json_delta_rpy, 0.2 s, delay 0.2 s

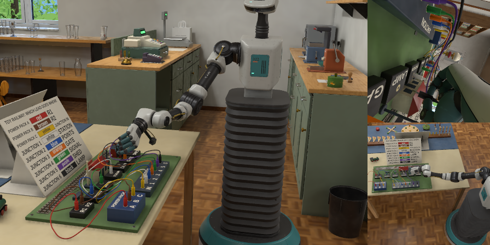R 705 -528 849, 52 -73 -45, 82 58 0, 0, tips 18 35 106, 19 56 108, 7 45 62, -10 43 56, -22 42 51. Base. Camera 2238 28 1416, -95 -18 -26, -19 98 2

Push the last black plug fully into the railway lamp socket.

{"arm": {"position": {"x": -0.4, "y": 0.0, "z": -1.7}}}
